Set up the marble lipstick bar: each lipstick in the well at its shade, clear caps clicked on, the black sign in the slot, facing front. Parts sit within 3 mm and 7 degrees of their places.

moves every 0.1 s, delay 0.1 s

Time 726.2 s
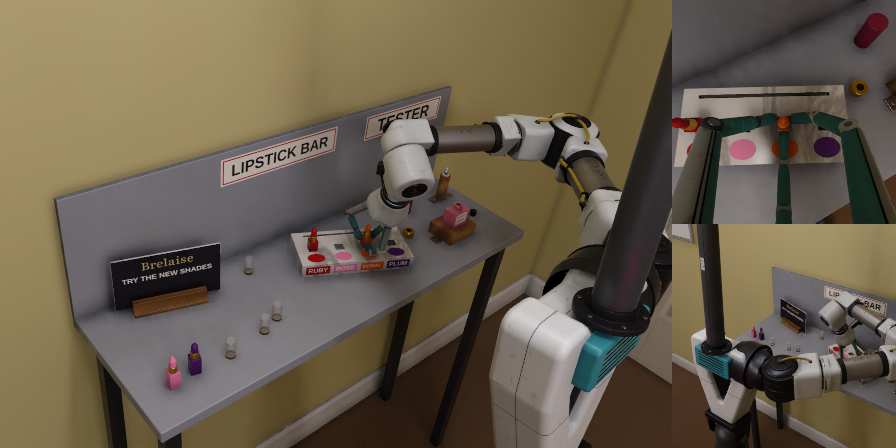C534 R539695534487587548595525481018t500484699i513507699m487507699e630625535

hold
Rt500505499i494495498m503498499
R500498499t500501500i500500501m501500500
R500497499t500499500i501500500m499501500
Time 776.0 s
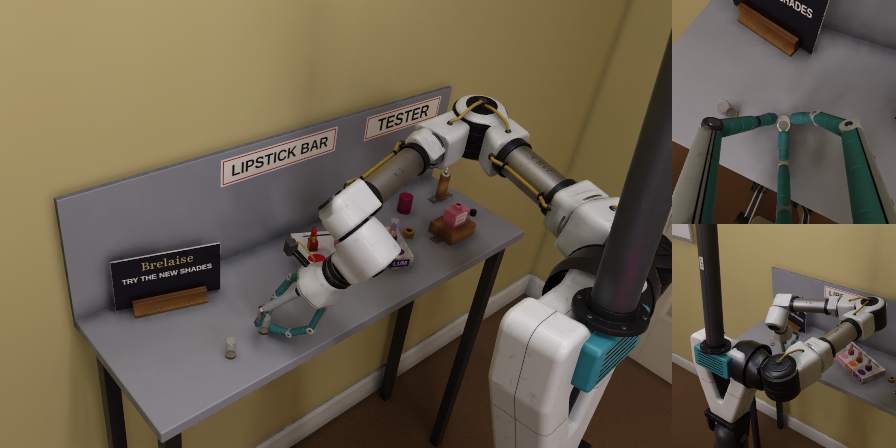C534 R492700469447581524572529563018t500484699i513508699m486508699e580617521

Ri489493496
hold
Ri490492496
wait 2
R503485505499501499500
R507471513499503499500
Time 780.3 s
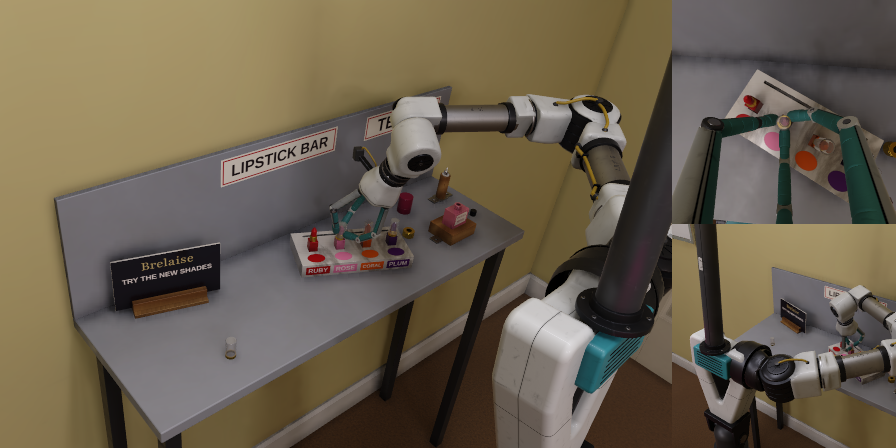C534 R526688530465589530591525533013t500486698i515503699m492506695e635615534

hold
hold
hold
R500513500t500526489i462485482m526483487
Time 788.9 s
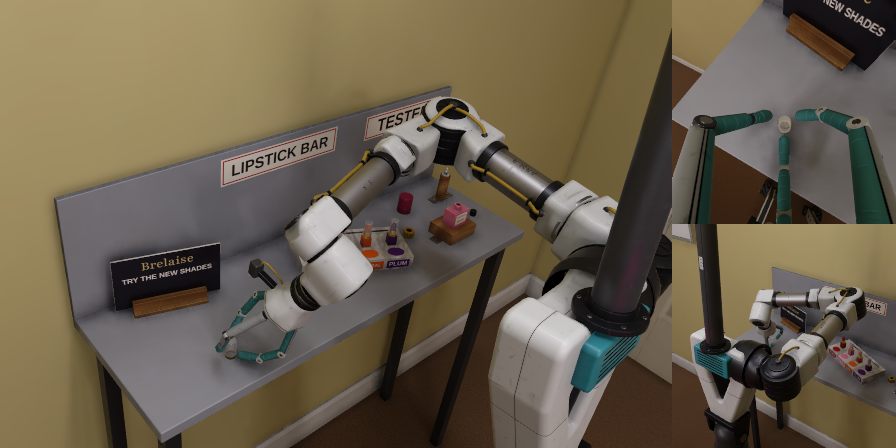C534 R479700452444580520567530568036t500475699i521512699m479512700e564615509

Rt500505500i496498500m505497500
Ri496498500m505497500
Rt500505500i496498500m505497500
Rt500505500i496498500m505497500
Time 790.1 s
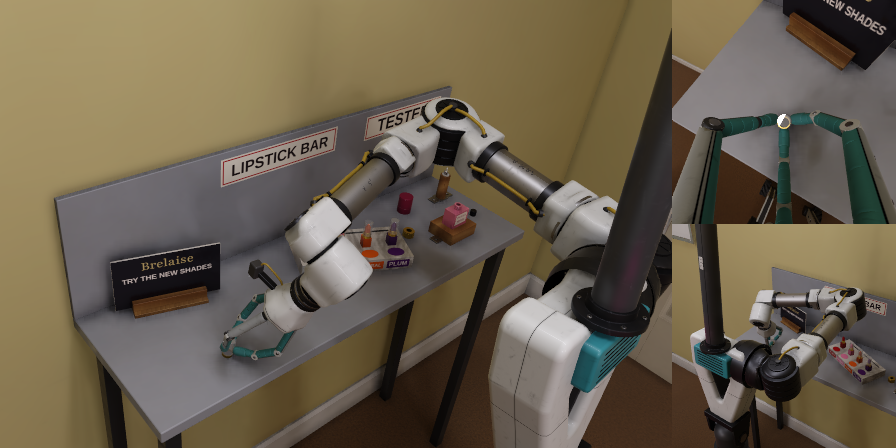C534 R479700452444580520567530568015t500485699i513508699m490506699e564615509

hold
hold
R502486504500501499500e507489505
R506473513500502499500
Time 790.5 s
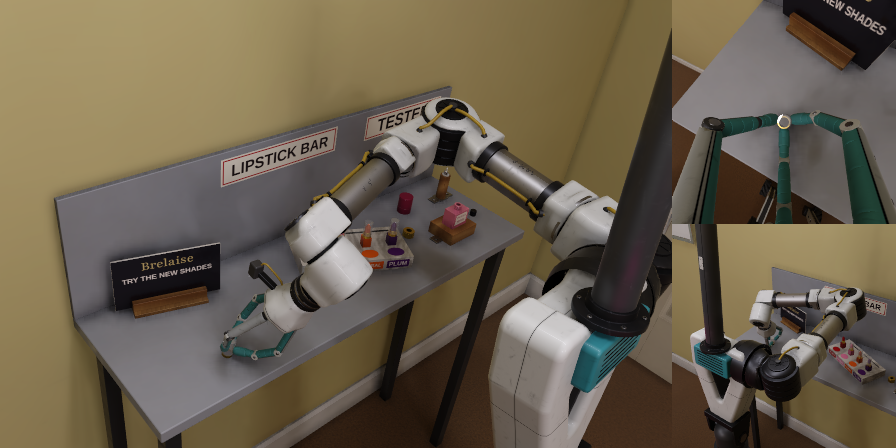C534 R479700452444580520567530568015t500485699i513508699m490506699e564615509

R512464530499504498500
R519464545499506497500
R524467557498507496500i490491496
R526471563498508496500
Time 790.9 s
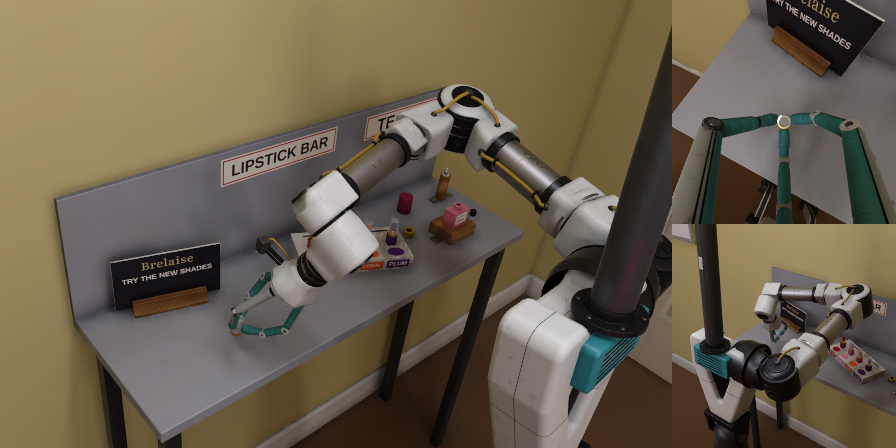C534 R482691460446582521570529565015t500485699i513508699m490506699e571609514

R527475565498508496500e556490528
R527477566499508496500
R527480567499508496500
R527482568499508495500
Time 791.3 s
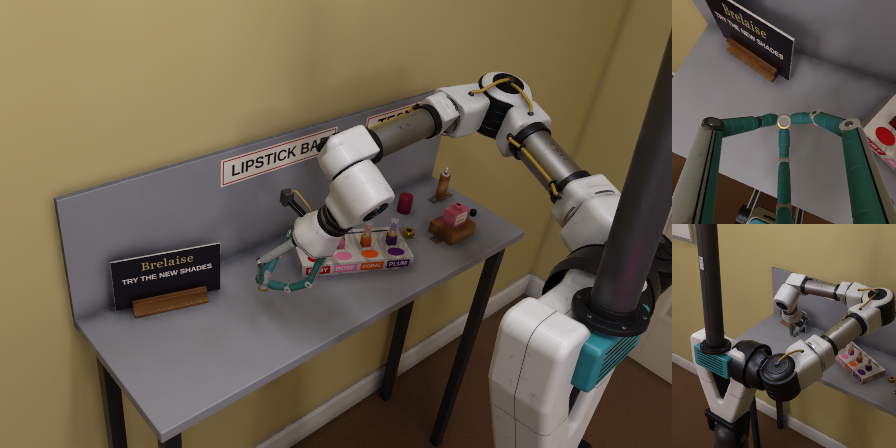C534 R492683482452584524577527558015t500485699i513508699m490506699e590605524

R528484568498508495500
R528485568498508495500
R528488567499508496500e549504512
R526492564499508496500t500508498i490490496m509495497e543504509
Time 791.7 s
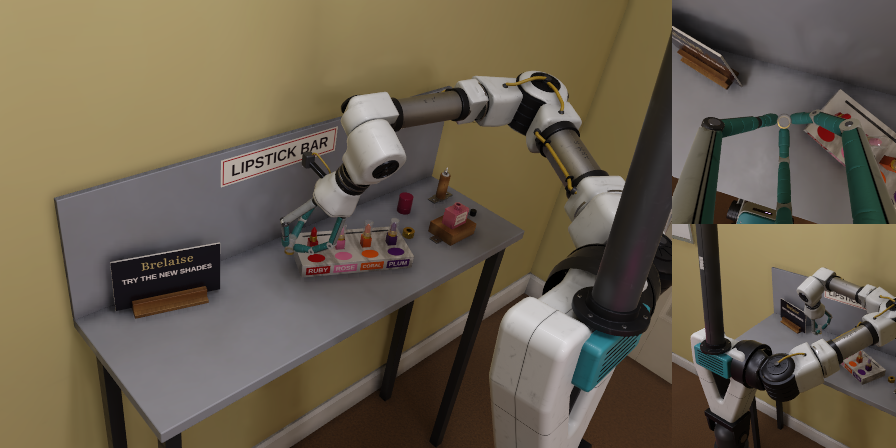C534 R502678505459587526583525550015t500485699i513508699m490506699e608606530

R521497552499507497500e533505506
R515501538499506497500
R509503521t500506498i493494497m503497498
Rm503497499
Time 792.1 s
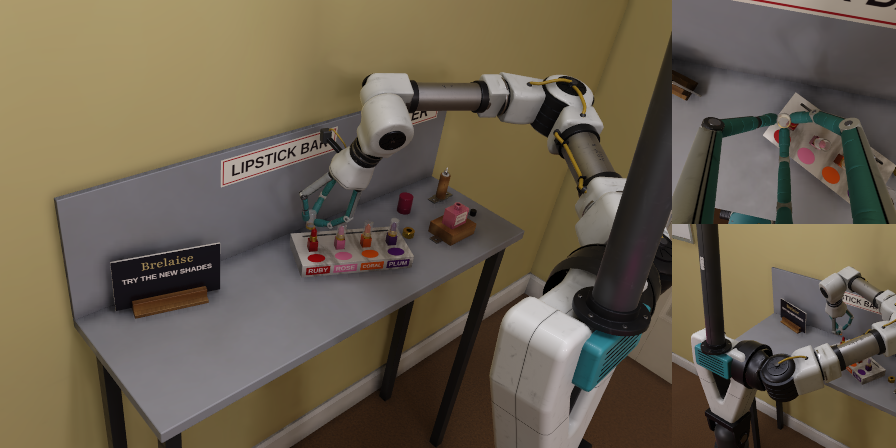C534 R510676523464589527588522543015t500485699i514507699m491506699e620607532

Ri492494497
R500499499501500500500
hold
hold
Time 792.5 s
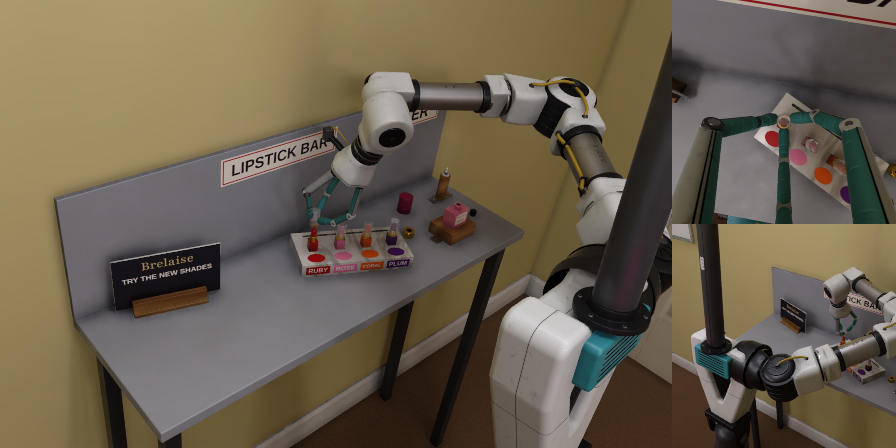C534 R511677526465590528588521542016t500485699i514507699m490506699e621607532

R500501497500500502500t500511496i487490494m511493495
R501504497500500503500t500517494i479485490m519488491
R501508497500500503500t501518493i477484489m520488490
R501510498m519489491
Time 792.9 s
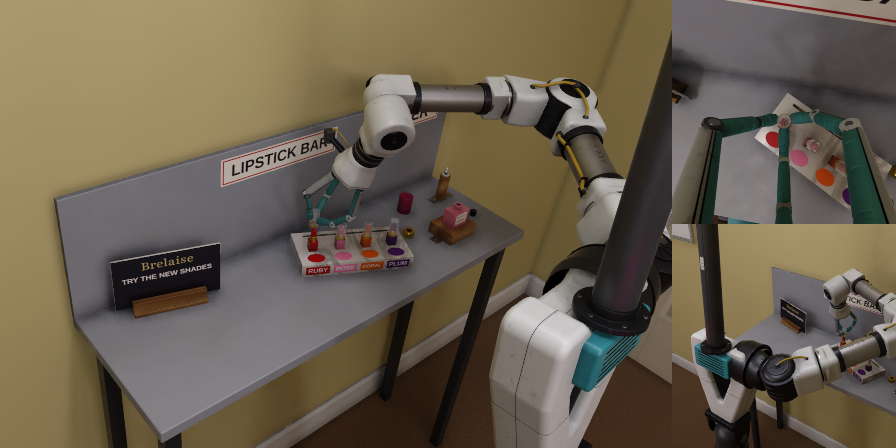C534 R511678526463589528588523542013t500486698i514507699m492504698e622608532

R500513499m518490492
R500515499t501518494i476483489m518489492
R500516499t501518494i475483488m519489492
R500515499t501519493i475482487m520489491
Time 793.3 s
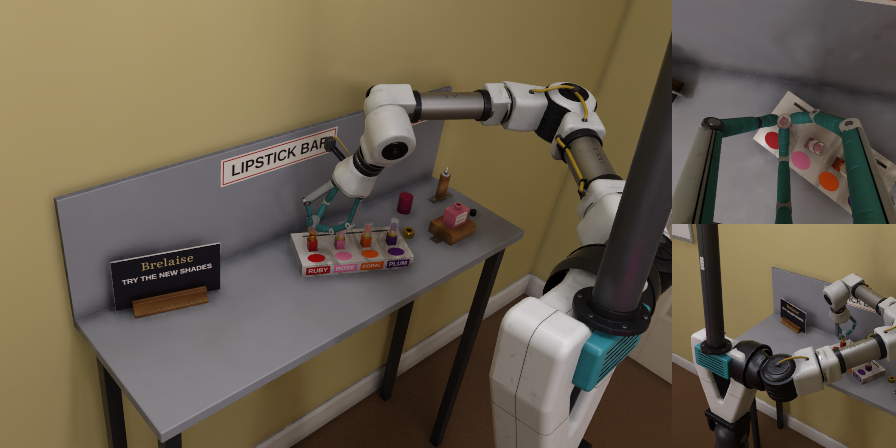C534 R511683526463588528588524542013t500486698i514507699m492504698e622610533

R500512498t501519493i474482487m520488490
R500511498t501520493i473481487m521488490
R500510498t501520493i473481486
R500510498t501522492i470480485m522487490
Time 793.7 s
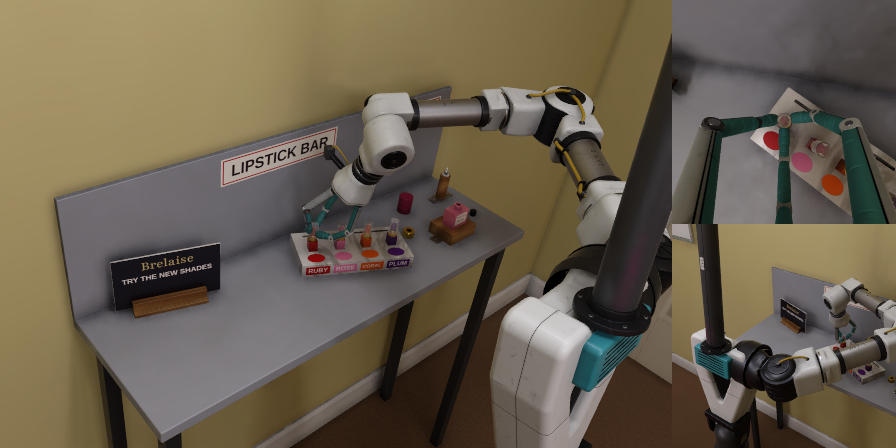C534 R511687526462588528588524542013t500486698i515506699m493505698e622612533

R500512499t501525490i466480482m525485488
R500513500t501525490i464480481m524484488
R500513500t501525490i464482483m523484489
Ri464484484m527483486
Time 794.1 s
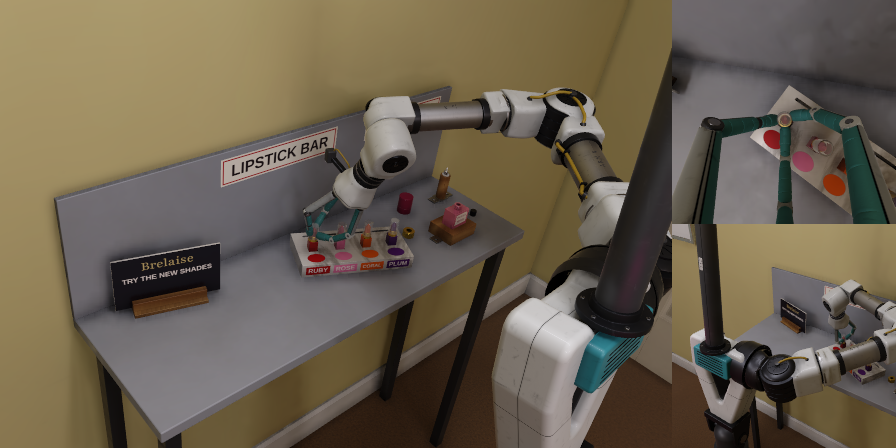C534 R512688525462588528587524542012t500487698i517504699m495505696e622613533

hold
R499510501499500499500
hold
hold
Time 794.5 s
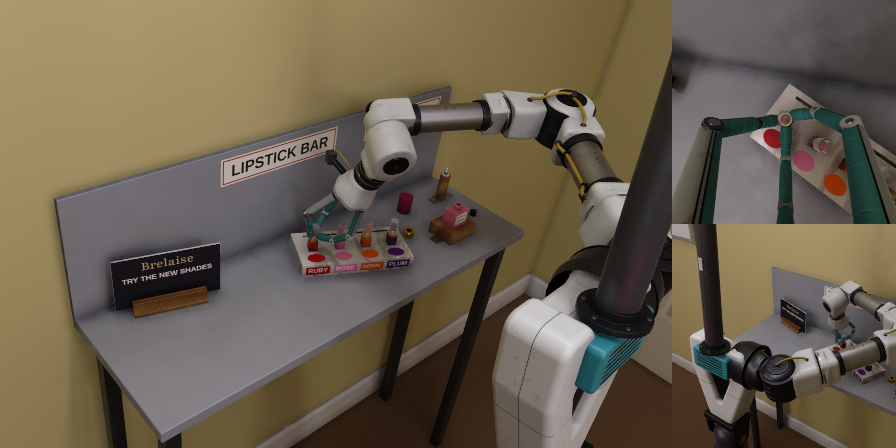C534 R512688525462588528587525542012t500487697i518505699m497505695e622613533

hold
R499512501t500525490i461483482m525482486
R499514501t500526490i459483481m527481485
R499515501i459483481
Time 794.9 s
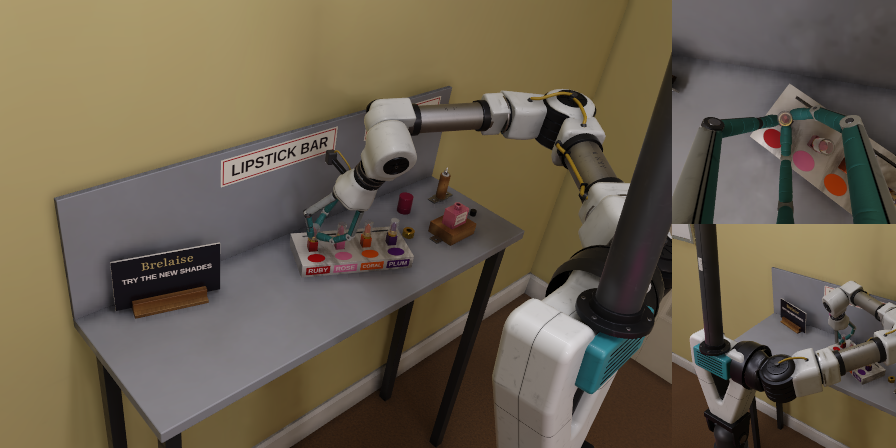C534 R512689525462588528587525542012t500488697i519504699m498505695e622614533

hold
hold
Ri456483480m522484489
R497510502
